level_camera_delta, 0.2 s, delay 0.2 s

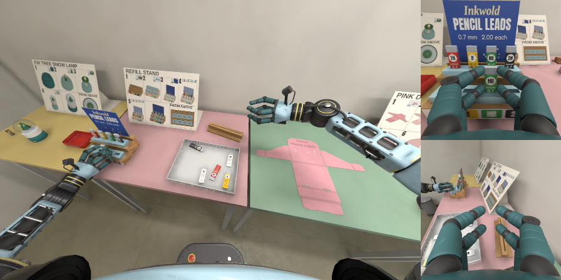R 162 336 443, -86 26 44, 44 -5 90, 16, tips 19 -16 131, 19 16 131, -19 16 132, -19 -16 131. L -478 508 374, 23 0 97, 97 0 -23, 18, tips 19 17 131, 19 -17 131, -19 -17 131, -19 17 131. Base. Head 1 49. Camera 585, 0 76 65, 100 0 0

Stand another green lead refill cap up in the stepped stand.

R500500500500500500501t500499500i500501500m500500500r500500500 L499500499500500500502t500502500i500498500m500498500r500502500 B500500500
